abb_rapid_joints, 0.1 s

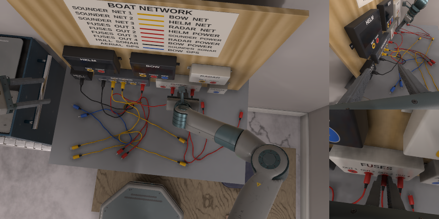R joints 85 29 -116 94 -138 55 90, 736 -157 90, 60 0 -80, 1 -100 0, 15. L joints 79 72 -88 90 -45 50 -67, 631 379 266, 36 -72 -59, -89 -45 0, 77. Torso joints 828. Base. Camera 394 -110 1271, 21 2 -98, 11 -99 0
T_ROB_R: MoveAbsJ [85.1,28.9,-115.8,93.9,-138.2,54.6,89.7], vmax, fine, tool0;
T_ROB_R: g_MoveTo 14.7;
T_ROB_L: MoveAbsJ [78.6,71.9,-87.9,89.8,-44.7,49.9,-66.8], vmax, fine, tool0;
T_ROB_L: g_MoveTo 77.1;
Set_torso [827.8];
Set_base [0.0,0.0,0.0];

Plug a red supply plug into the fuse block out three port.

T_ROB_R: MoveAbsJ [85.0,29.0,-115.8,94.1,-138.7,54.8,90.0], vmax, fine, tool0;
T_ROB_R: g_MoveTo 28.8;
Set_base [0.1,0.0,0.0];
